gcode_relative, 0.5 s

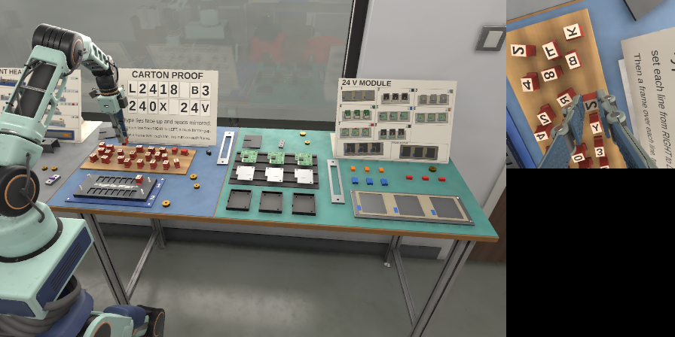R 638 59 66, 1 -1 -100, 100 0 1, 20. Base. Camera -456 -591 746, 80 10 -59, 11 -99 -2

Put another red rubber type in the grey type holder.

G91 G1 X-67.7 Y-36.5 Z11.8 A-4.8 B2.6 C0.4 S10.6
